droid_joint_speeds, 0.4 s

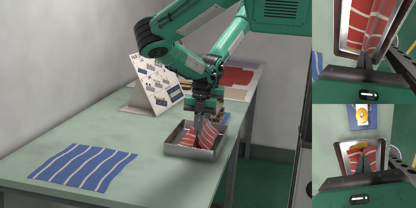R joints 19 69 -81 117 -149 59 154, 263 -375 92, 0 -8 -100, -100 -5 0, 2. L joints 54 -13 -121 82 -124 70 -156, 272 -172 90, 0 4 -100, -100 -5 0, 2. Torso joints 922. Base. Camera 80 1418 614, 21 -94 -26, -97 -23 6

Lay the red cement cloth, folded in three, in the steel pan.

[0.05, -0.14, 0.04, -0.25, 0.09, -0.04, -0.12, 1.00, -0.04, -0.01, -0.02, -0.26, 0.05, -0.13, -0.20, 0.98, 0.000, 0.000, 0.000, 0.000]
